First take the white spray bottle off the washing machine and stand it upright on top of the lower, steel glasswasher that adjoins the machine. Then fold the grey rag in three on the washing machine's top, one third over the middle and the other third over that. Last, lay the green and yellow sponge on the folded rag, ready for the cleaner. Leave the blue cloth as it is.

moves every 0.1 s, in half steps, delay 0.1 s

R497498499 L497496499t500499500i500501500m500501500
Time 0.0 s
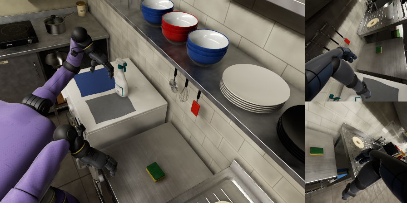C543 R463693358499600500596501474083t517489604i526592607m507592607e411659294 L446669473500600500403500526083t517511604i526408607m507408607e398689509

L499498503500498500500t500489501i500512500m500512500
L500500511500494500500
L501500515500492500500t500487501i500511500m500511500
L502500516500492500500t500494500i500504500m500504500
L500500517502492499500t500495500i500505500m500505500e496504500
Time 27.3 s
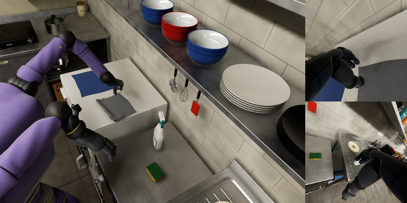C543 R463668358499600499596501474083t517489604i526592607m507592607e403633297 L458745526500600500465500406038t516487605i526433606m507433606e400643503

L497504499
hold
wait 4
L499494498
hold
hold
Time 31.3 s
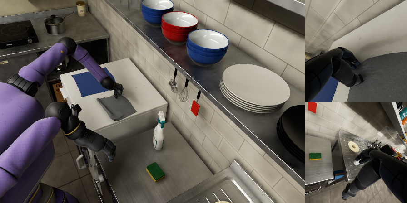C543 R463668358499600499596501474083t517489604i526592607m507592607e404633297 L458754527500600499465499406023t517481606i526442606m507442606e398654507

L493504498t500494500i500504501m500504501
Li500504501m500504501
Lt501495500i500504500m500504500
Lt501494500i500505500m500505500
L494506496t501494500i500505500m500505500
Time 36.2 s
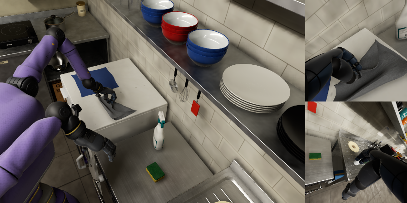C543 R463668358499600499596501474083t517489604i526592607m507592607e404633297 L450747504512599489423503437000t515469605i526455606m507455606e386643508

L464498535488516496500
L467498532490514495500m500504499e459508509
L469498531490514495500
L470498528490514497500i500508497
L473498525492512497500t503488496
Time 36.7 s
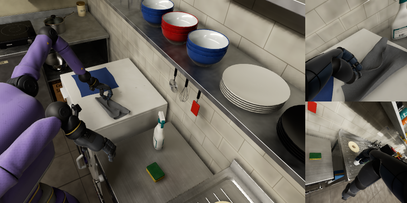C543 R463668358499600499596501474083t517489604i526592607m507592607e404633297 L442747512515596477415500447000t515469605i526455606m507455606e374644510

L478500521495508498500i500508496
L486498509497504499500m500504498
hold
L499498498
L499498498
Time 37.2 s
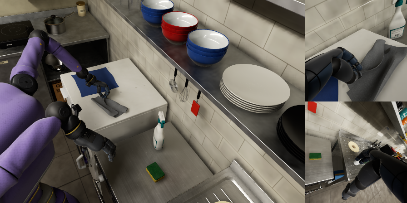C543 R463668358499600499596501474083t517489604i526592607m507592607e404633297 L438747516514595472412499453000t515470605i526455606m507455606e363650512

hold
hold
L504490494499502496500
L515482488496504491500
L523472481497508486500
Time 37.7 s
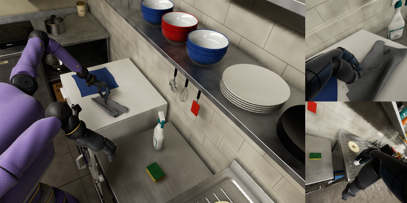C543 R463668358499600499596501474083t517489604i526592607m507592607e404633297 L439746516516594471412501453000t515470605i526455606m507455606e362651512

L529466476496508482500
L531464475495508481500
L533464475494510479500
L529468476496510482500
L523474481495506487500
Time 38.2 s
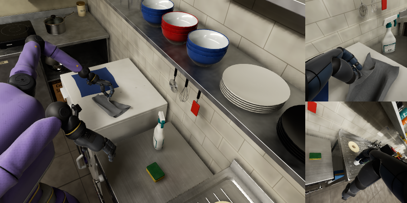C543 R463668358499600499596501474083t517489604i526592607m507592607e404633297 L448738509529589465409514460000t515470605i526455606m507455606e355658513

L512482487496504491500
L504490494
hold
hold
hold
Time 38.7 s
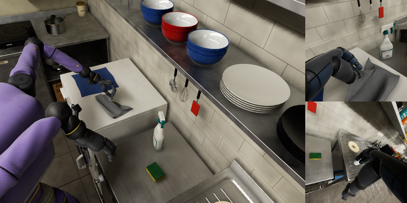C543 R463668358499600499596501474083t517489604i526592607m507592607e404633297 L451735507533587462409518462000t515470605i526455606m507455606e353662513

hold
hold
L474496488502502499500
L450496474504504500500
L427496466507504502500
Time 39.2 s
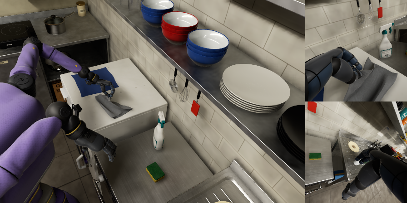C543 R464668358499600499596501474083t517489604i526592607m507592607e404633297 L447735506532587463409518463000t515470605i526455606m507455606e352662512

L417496461507506502500
L414492471510506503500
L426486492511504507500
L460480535513502512500
L494476569514500514500
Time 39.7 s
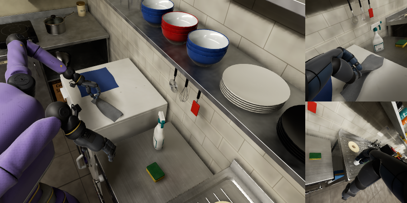C543 R463668358499600499596501474083t517489604i526592607m507592607e404633297 L428734500527591470407518469000t515470605i526455606m507455606e336654507

L507478570511498513500
L505482554508498510500
L502486527505498507500
L498492507
hold
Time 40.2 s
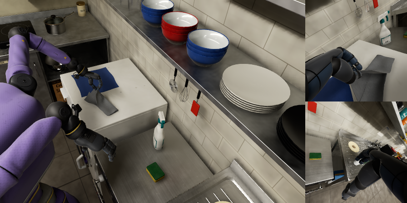C543 R463668358499600499596501474083t517489604i526592607m507592607e404633297 L429730515518596478406511469000t515470605i526455606m507455606e342645507

hold
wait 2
L497498499
L496498500
hold
hold
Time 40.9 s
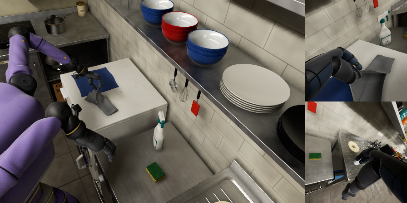C543 R463668358499600499596501474083t517489604i526592607m507592607e404633297 L428730515519596478406511469000t515470605i526455606m507455606e342645507

hold
L490506497501494504500
L483516496503486507500
L478524493502482510500
L476526494502480512500
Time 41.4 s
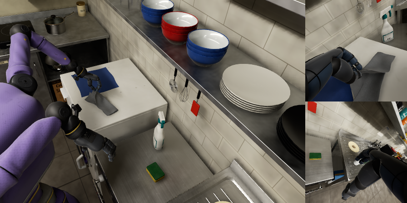C543 R463668358499600499596501474083t517489604i526592607m507592607e404633297 L426733514516597480408508462000t515470605i526455606m507455606e345642506

L474528493502478512500
L474528493502478512500e548482501
L477524496502482510500e535492502
L481518496501486508500e529496502
L488508496502492506500e518498502
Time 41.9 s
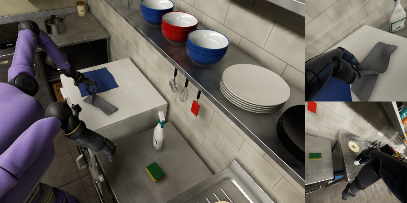C543 R463668358499600499596501474083t517489604i526592607m507592607e404633297 L420741513509598484416499446000t515470605i526455606m507455606e357635506

Le509498501
L497496499500500500500
hold
L496498500
L488498496t503494499i500501499m500498500
L482500492t502507501i500488501m500487501
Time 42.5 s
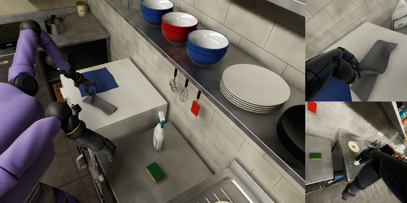C543 R463668358499600499596501474083t517489604i526592607m507592607e404633297 L419742513507598484417497444000t515470605i526455606m507455606e359635507

L477500490t502516501i500481501m500480501
L477500490t501517500i500482500m500484500
L478500491498500501500t500511500m500489500
L478500493t500505500
L480500493i500498500m500498500
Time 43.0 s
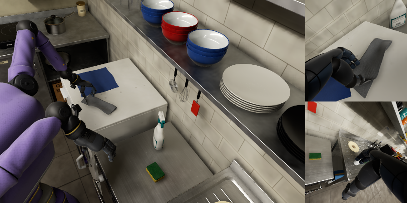C543 R463668358499600499596501474083t517489604i526592607m507592607e404633297 L414743511508598484417497444033t517484605i526435607m507435607e354635506

L480500493
L480500493
L480498493
L480498493
L481500494
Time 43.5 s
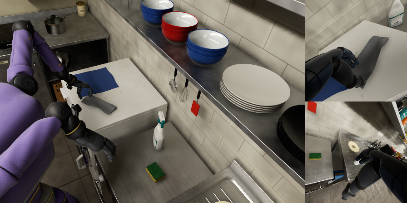C543 R463668358499600499596501474083t517489604i526592607m507592607e404633297 L409743509507598483417497444037t517487606i526434607m507434607e350635505

L481498494
L481494494
L481492494
L483486496
L483468496
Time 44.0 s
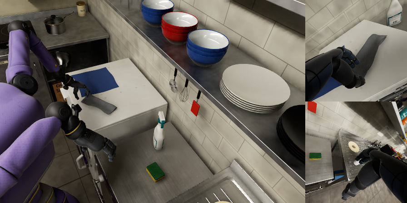C543 R463668358499600499596501474083t517489604i526592607m507592607e404633297 L405743508507598484417497444037t517487606i526434607m507434607e346635504

L485450495
L490442497
L495444498
L497464499
hold
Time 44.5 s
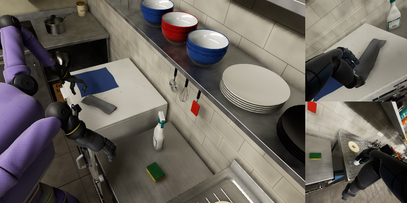C543 R463668358499600499596501474083t517489604i526592607m507592607e404633297 L402732507507598484417497444037t517487606i526434607m507434607e341625496

hold
hold
L524498491499500498500t500505500i500494500m500494500
L555498481499500496500t500517500i500483500m500483500e567494519
L584498473499500496500t500522499i500478500m500479500e595494524
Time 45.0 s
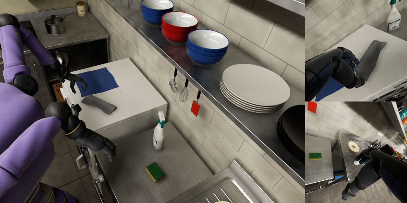C543 R463668358499600499596501474083t517489604i526592607m507592607e404633298 L404730507508598483417497444040t517487606i526432607m507432607e342624496

L599500467499500496500t500516499m500484500
L602500464498498494500
L602500464497498493500t500502499e584520518
L600500458495500493500e578524515
L597502451495500493500
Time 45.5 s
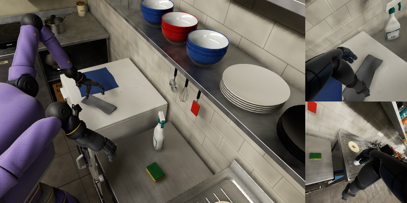C543 R464668358499600499596501474083t517489604i526592607m507592607e404633297 L430731499512598481418499443082t517508605i526411607m507411607e367625502

L591504440495500493500t500501500
L582506428493500492500
L573508421490500491500e558552512
L566510415490500491500e552564514
L563510412488500492500e545580517
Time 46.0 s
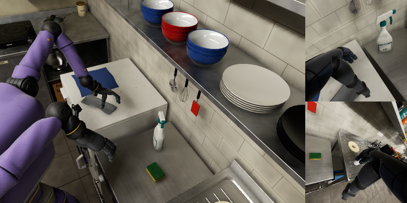C543 R464668358499600499596501474083t517489604i526592607m507592607e404633297 L455733482517595475417500444083t516509605i526411607m507411607e386635505

L560510411488500492500e537604518
L553510420490500491500e522618519
L547510431493500492500
L544510436493498494500
L545516438493498494500e506664483
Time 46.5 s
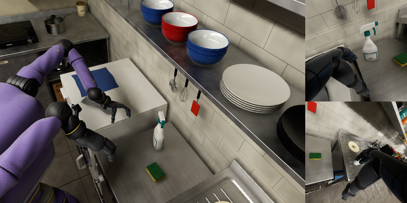C543 R463668358499600499596501474083t517489604i526592607m507592607e403633297 L471736459523591467417500444083t517509605i526411607m507411607e394663509

L548518435493500494500e523638464
L555524430494502496500
L560534428
L562540432497500499500
L561544434
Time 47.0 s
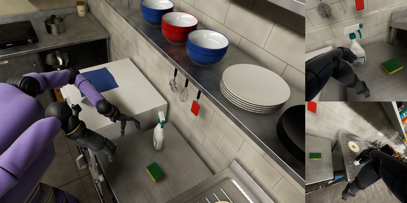C543 R464668358499600499596501474083t517489604i526592607m507592607e404633297 L486743442526589462417500444083t517509605i526411607m507411607e400701498

L562546438499500498500
L561546441
L561546441
L563546440
L562546442e547514410
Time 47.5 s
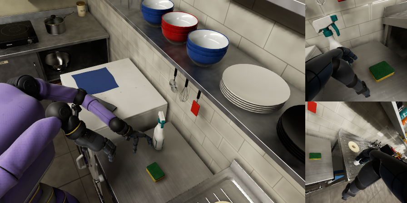C543 R463668358499600499596501474083t517489604i526592607m507592607e403633297 L504756425526588461417500444083t517509605i526411607m507411607e412717476

L560546443e548504407
L554538450
L540532459
L523518476500500500500
L507504491
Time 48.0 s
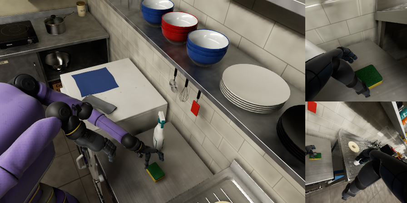C543 R464668358499600499596501474083t517489604i526592607m507592607e403633298 L520768411527588461417500444083t517509605i526411607m507411607e423719453

hold
hold
L502514493
L506534487502498499500
L503546486
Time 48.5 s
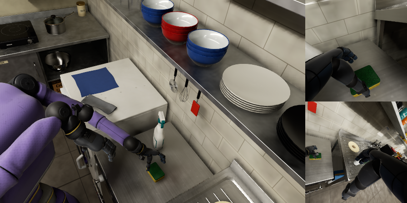C543 R463668358499600499596501474083t517489604i526592607m507592607e403633297 L522771410526588461417500444083t517509605i526411607m507411607e424719450

L501546491
L499544496
L496536500
L496518500
hold
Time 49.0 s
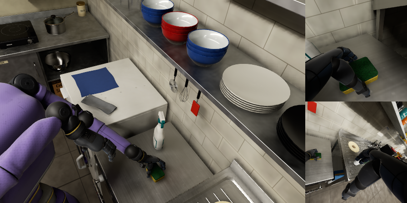C543 R463668358499600499596501474083t517489604i526592607m507592607e403633298 L523783408527588462418500443083t517509605i526411607m507411607e426719439

hold
L496496500
Lt500495501i500505500m500505500
Lt500488501i500511500m500511500
Lt500487501i500511500m500511500
Lt500489500i500511500m500511500
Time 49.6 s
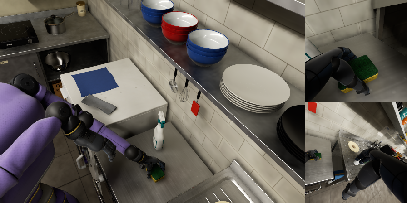C543 R463668358499600499596501474083t517489604i526592607m507592607e403633298 L523784408527588462418501443072t517504606i526416607m507416607e426719438

Lt500491500i500510500m500510500
Lt500499500i500502500m500501500
Lt500494500i500504499m500502499
Lt501489500i500507499m500503499
hold
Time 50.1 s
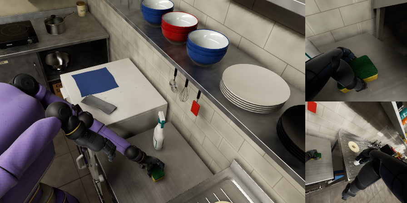C543 R463668358499600499596501474083t517489604i526592607m507592607e403633297 L523784408527588462418501443057t517496606i526424607m507424607e426719438

Lt501490500m500504500
Lt500491499i500508499m500504500
Lt500491499m500504500
Lt500491499i500508499m500505500
Lt500491499i500509499m500505500
Lm500505500
Lt501493499i500507499
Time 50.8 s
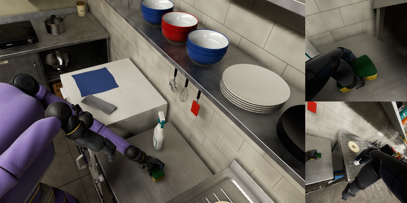C543 R463668358499600499596501474083t517489604i526592607m507592607e403633297 L523784408527588462418501443042t517488605i526430606m507430606e426719438

L498494501t501495500i500505500
Lt500496500
Lt500497500i500503500m500502500
Lt500497500
Lt500497500
L494482502t500497500i500502500
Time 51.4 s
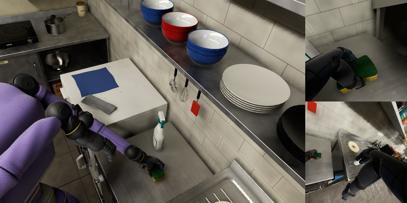C543 R463668358499600499596501474083t517489604i526592607m507592607e403633297 L523784408527588462418501443044t517490606i526430607m507430607e426719438

L490456508m500502500
L480436520500498500500t500497500
L465428532498496501500t500495500i500503499e478506583
L452430542497494499500t501493500i500505499m500503499e472502590
L440432551499492498500t501490499i500507498m500504499e464498591
